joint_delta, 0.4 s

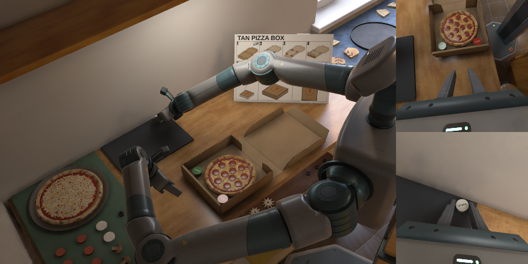R joints 82 7 -117 47 -126 41 78, 940 -120 33, 70 -9 -71, -12 -99 0, 41. L joints 75 47 -78 93 -77 81 -68, 607 213 120, -15 -40 -91, -93 36 0, 38. Torso joints 715. Base. Camera -31 844 1279, 44 -55 -71, -83 -55 -9

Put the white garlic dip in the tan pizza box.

R499498500498500502498495 B500500500
